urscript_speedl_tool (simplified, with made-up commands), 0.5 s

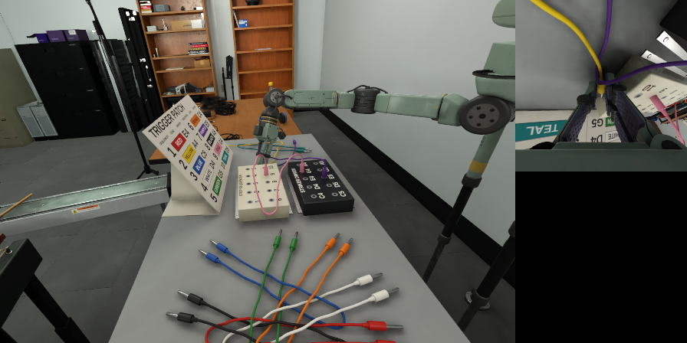R -17 417 800, -26 85 -45, 52 -27 -81, 13. Base. Camera 447, -3 49 87, 100 6 0

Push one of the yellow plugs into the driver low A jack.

speedl(in_tool([-0.048, 0.035, -0.093, 0.14, 0.12, -0.43]), a=5)
rq_move(254)
set_base([0.000, 0.000, 0.000])
